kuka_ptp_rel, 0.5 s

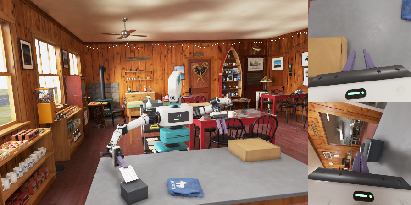R joints 62 71 -71 52 0 33 -8, 677 -584 129, 96 23 -15, -14 -3 -99, 0. L joints 125 51 -102 111 -88 82 59, 511 221 211, 46 0 -89, -2 -100 -1, 30. Torso joints 256. Base. Camera 1840 -730 672, -95 28 -13, 29 96 -4

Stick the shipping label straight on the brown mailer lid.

R: PTP_REL {A1 8.39, A2 9.17, A3 -5.37, A4 15.74, A5 -12.94, A6 -4.27, A7 14.99}
R: GRIP(0.0)
L: PTP_REL {A1 -1.29, A2 0.62, A3 0.63, A4 -4.56, A5 2.22, A6 0.49, A7 -14.22}
L: GRIP(36.0)
